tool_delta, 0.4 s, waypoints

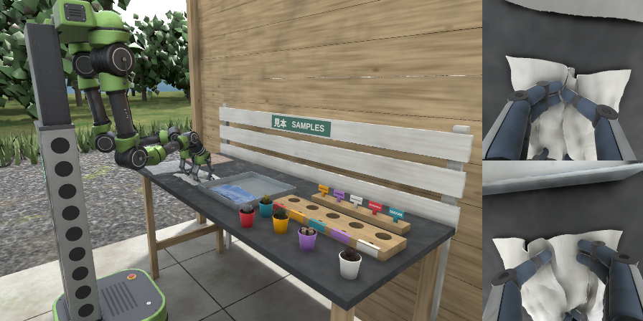R -201 504 1563, 0 100 0, -80 0 -59, 36, tips 0 -24 143, 12 30 145, -12 28 145. L -302 505 1695, 0 100 0, 81 0 59, 0, tips 0 6 142, 12 -9 144, -12 -8 144. Base. Camera 1320, 0 25 97, 100 1 0

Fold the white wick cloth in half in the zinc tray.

R500499501500500500525t500486503i500510503m500513501 L500501501500500500500t500479487i500519491m500518491 B500500500
